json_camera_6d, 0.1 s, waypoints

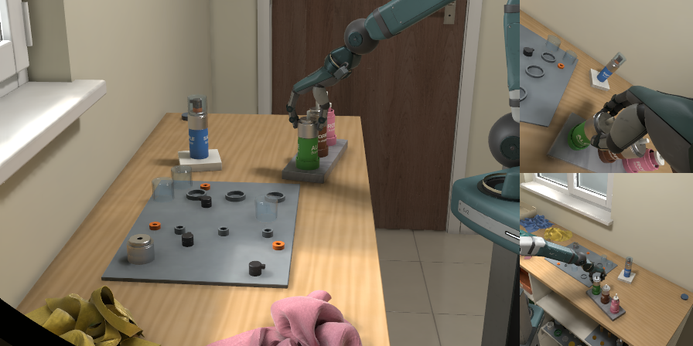R 111 -114 1659, 0 93 36, -87 -18 46, 39, tips 15 19 124, 24 74 125, 6 73 125. Base. Camera 1411, -1 -94 -35
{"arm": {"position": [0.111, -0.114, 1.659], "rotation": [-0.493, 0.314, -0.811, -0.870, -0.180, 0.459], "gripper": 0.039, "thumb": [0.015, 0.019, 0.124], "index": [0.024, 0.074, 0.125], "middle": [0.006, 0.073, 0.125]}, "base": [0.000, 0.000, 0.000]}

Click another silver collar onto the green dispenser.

{"arm": {"position": [0.112, -0.102, 1.664], "rotation": [-0.492, 0.313, -0.812, -0.871, -0.172, 0.461], "gripper": 0.025, "thumb": [0.019, 0.055, 0.112], "index": [0.022, 0.054, 0.120], "middle": [0.006, 0.056, 0.119]}, "base": [0.000, 0.000, -0.001]}
